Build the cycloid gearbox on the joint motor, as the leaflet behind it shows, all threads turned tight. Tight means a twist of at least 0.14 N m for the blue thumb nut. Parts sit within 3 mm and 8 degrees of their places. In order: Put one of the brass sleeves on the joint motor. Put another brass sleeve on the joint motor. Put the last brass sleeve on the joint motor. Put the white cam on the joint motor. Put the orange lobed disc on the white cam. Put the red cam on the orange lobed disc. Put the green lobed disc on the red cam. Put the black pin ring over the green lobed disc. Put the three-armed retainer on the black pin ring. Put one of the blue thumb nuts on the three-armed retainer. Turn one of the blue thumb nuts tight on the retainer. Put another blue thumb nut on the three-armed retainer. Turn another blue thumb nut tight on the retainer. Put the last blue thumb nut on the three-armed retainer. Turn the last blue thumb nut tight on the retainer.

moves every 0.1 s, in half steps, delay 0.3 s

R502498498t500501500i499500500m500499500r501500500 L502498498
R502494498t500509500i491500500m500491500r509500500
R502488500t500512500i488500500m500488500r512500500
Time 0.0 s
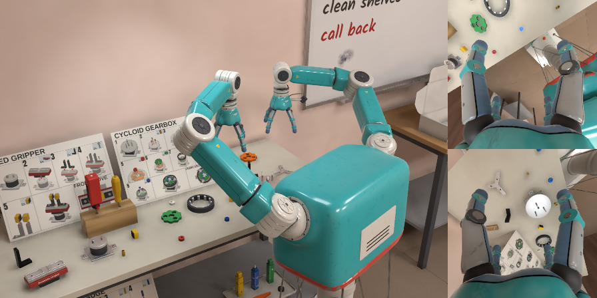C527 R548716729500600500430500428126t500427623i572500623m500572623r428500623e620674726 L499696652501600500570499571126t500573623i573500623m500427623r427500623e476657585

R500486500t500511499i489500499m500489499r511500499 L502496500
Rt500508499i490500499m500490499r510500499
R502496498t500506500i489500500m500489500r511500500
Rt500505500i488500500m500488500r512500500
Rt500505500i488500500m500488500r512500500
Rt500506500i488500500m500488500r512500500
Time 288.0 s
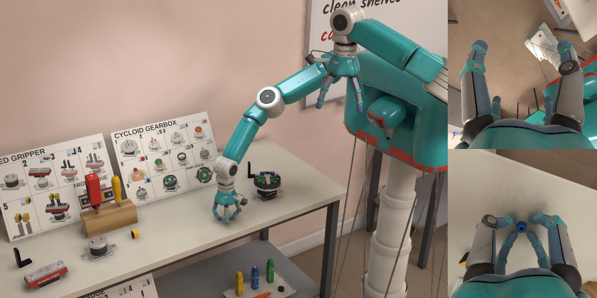C527 R496782667500600500400500495029t500478623i522500623m500521623r478500623e537681704 L575632588500600501449499586126t500573623i573500623m500427623r427500623e628605547

Rt500505500i495500500m500496500r504500500
Rt500505500i495500500m500496500r504500500
Rm500496500r504500500
Rt500503500m500496500r504500500
Rt500501500i499500500m500499500r501500500
Rt500509495i487500493m500487493r513500493
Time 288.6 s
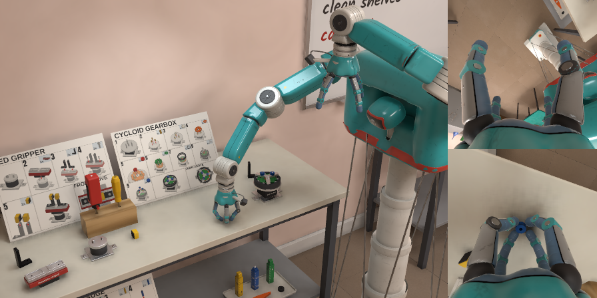C527 R496782666500600500400500495021t500483623i516500623m500518623r482500623e537681704 L575632588500600501449499586126t500573623i573500623m500427623r427500623e628605547

Rt500517490i476500484m500476485r524500485
Rt500519488i473500481m500474482r526500482
R503492503i475500482r525500483
R501476504i475500482r525500483
R499452506500496502500
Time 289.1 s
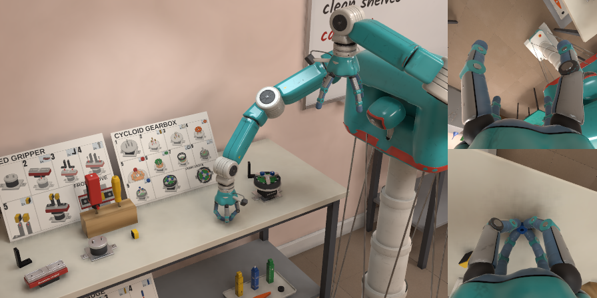C527 R496782667500600500400500495012t500488622i512500622m500513622r486500622e537681704 L575632588500600501449499586126t500573623i573500623m500427623r427500623e628605547

R505432511500484502500
R508428527500474500500
R510438543500468500500
R512452555500464500500
R513464559500462498500
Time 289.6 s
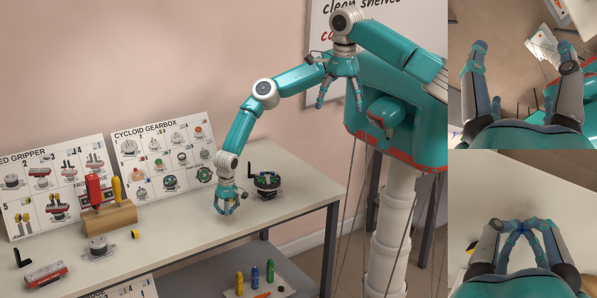C527 R496774668499600500401499490011t500488622i511500621m500513621r486500621e532673711 L575632588500600501449499586126t500573623i573500623m500427623r427500623e628605547

R514472560500464498500
R516476560500464500500
R521478557500464500500e505466548
R526478553500464500500
R533480548500464500500
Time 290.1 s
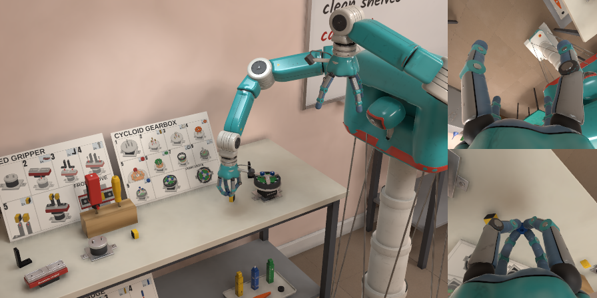C527 R499762680500600500408500461011t500488622i511500621m500513621r486500621e530661727 L575632588500600501449499586126t500573623i573500623m500427623r427500623e628605547

R542482542500464500500
R547484536500464500500
R553488533500464500500
R556490528502464500500
R559492526502464500500
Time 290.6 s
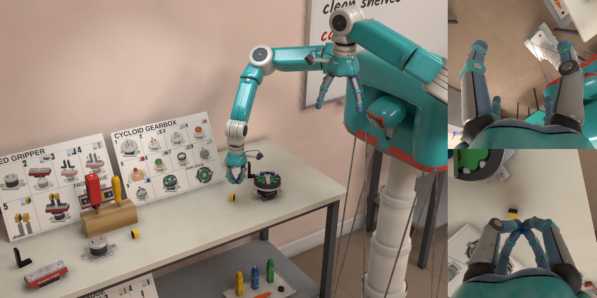C527 R505758694499600500426499433011t500488622i511500621m500513621r486500621e532652741 L575632588500600501449499586126t500573623i573500623m500427623r427500623e628605547

R565492522500464498500
R568494521500464498500
R566496518500468500500
R558496513500474500500
R547496510500480500500
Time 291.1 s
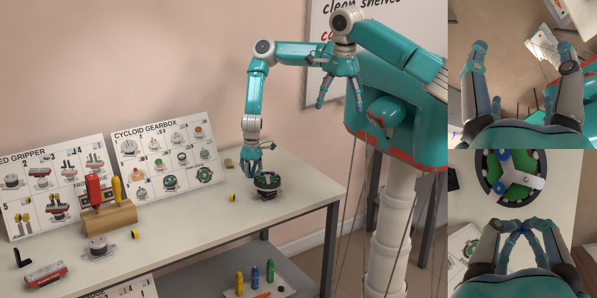C527 R522755703500600500455500410011t500488622i511500621m500513621r486500621e535647750 L575632588500600501449499586126t500573623i573500623m500427623r427500623e628605547

R534498507500486500500
R521498503500492500500
hold
hold
hold
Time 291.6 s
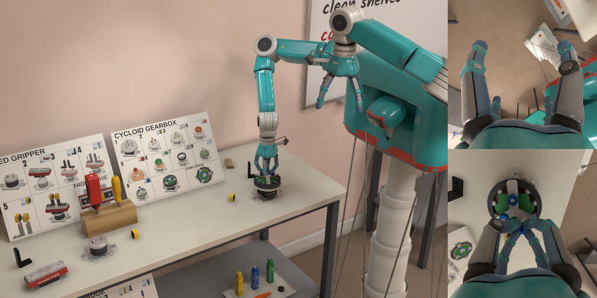C527 R536754706500600500477500403011t500488622i511500621m500513621r486500621e538647754 L575632588500600501449499586126t500573623i573500623m500427623r427500623e628605547

hold
hold
R504504499
R505510497
R503512497
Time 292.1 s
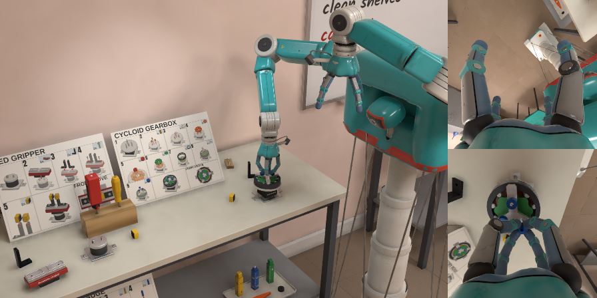C527 R537755706500600500478500402011t500488622i511500621m500513621r486500621e538647755 L575632588500600501449499586126t500573623i573500623m500427623r427500623e628605547

R500512500
R500512502
R502510502
R502508500
R500506500
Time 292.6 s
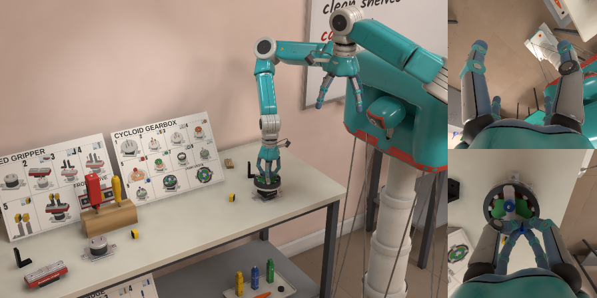C527 R537757706500600500478500402011t500488622i511500621m500513621r486500621e537649753 L575632588500600501449499586126t500573623i573500623m500427623r427500623e628605547

R500504502
hold
hold
R500500502500544500500e500502500
R500500502500590500500
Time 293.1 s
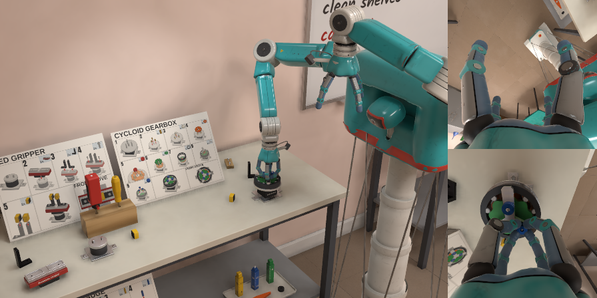C527 R537760706500600500478500402011t500488622i511500621m500513621r486500621e537651753 L575632588500600501449499586126t500573623i573500623m500427623r427500623e628605547

R500500502500610500500
R500500502500612500500
R500500502500612500500
R501500504500612500500
R501500504500612500500
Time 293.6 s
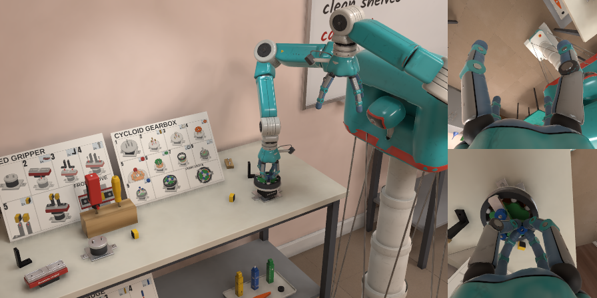C527 R537760705500600500441500419011t500488622i511500621m500513621r486500621e538652754 L575632588500600501449499586126t500573623i573500623m500427623r427500623e628605547

R501500504500614500500
R503500503500612500500e508514508
R503500503500612500500
R503500503500614500500
R503500505500612500500
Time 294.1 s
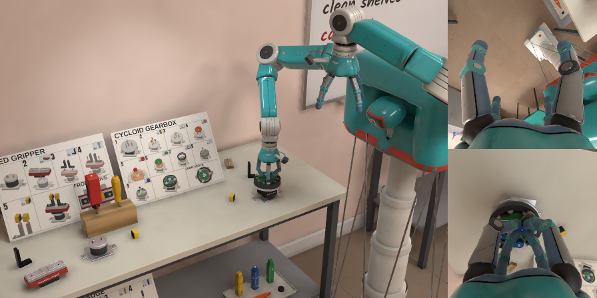C527 R537760705500600500402500519011t500488622i511500621m500513621r486500621e541656758 L575632588500600501449499586126t500573623i573500623m500427623r427500623e628605547

R505500505500612500500
R505500503500612500500e508512508
R505500503500612500500
R505500503500612500500
R505500503500612498500
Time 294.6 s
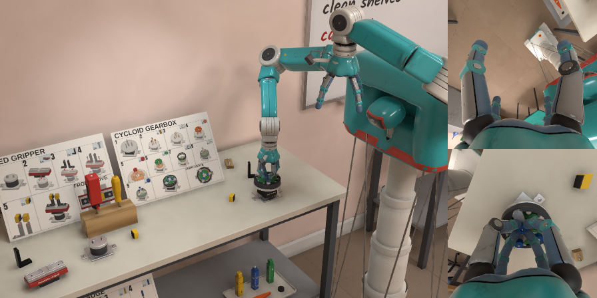C527 R537760705499600499465500594011t500488622i511500621m500513621r487500621e544660761 L575632588500600501449499586126t500573623i573500623m500427623r427500623e628605547

R505500503500612498500
R506500501500612500500
R506500501500612500500e510514506
R504498501500612500500
R504498501500612500500
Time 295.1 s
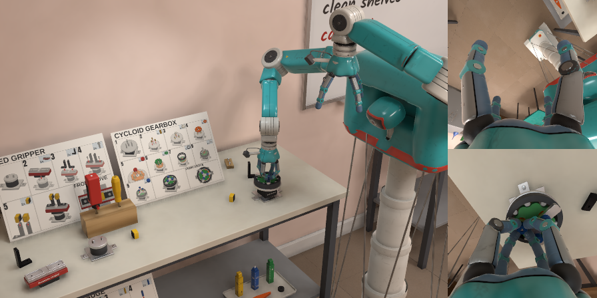C527 R537760706500600500562501579011t500488622i511500621m500513621r487500621e547664764 L575632588500600501449499586126t500573623i573500623m500427623r427500623e628605547

R504500499500612500500
R504500499500610500500t500518488i475500483m499475483
R504498499498610500500e512516506
R504498499498612500500
R502498500500612498500
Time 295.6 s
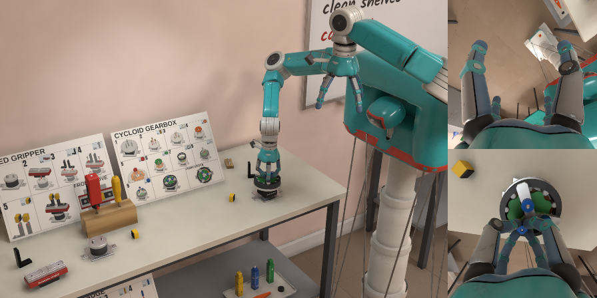C527 R537760706499600500599501487011t500488622i511500621m500513621r487500621e550668766 L575632588500600501449499586126t500573623i573500623m500427623r427500623e628605547

R502498500500602498500
R502498500500564500500
R502498500500524500500
hold
hold
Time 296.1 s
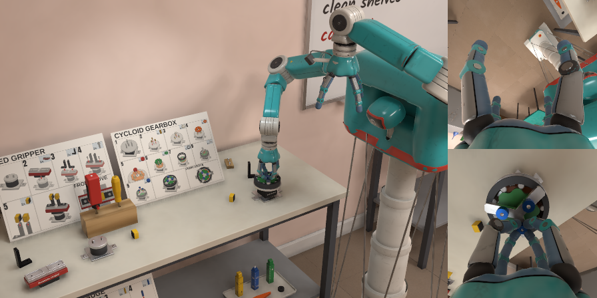C527 R537760706500600500542500409011t500488622i511500622m500513621r486500621e553673768 L575632588500600501449499586126t500573623i573500623m500427623r427500623e628605547

Rt500514491i480500487m499480487r520500488
Rt500505498i493500497m500493497r507500497
Rt500499500i501500500m500501500r499500500
Rt500498500i502500500m500502500r498500500
Rt500497500i503500500m500503500r497500500
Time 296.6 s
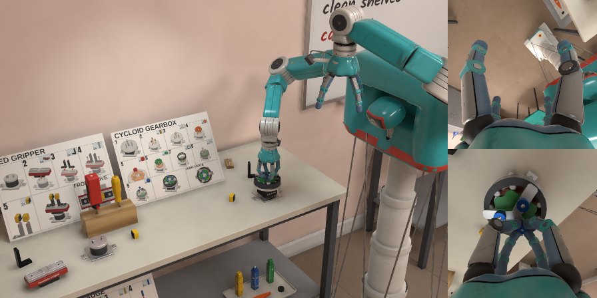C527 R537760706500600500533500405011t500488622i511500622m500513621r486500621e554673768 L575632588500600501449499586126t500573623i573500623m500427623r427500623e628605547

Rt500496500i504500500m500504500r497500500
Rm500503500r497500500
Rt500497500i504500500m500503500r498500500
R500496502t500497501i504500501m500503501r498500501
Ri504500501r498500501
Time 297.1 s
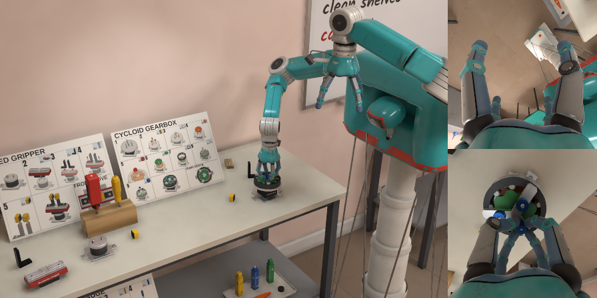C527 R537760706500600500533500406019t500484622i515500622m500516622r483500622e554673768 L575632588500600501449499586126t500573623i573500623m500427623r427500623e628605547

Rm500502501
Rt500499500
R500494500t500499500
R500492500500494502500i501500500m500501500r499500500
R502492500500482502500
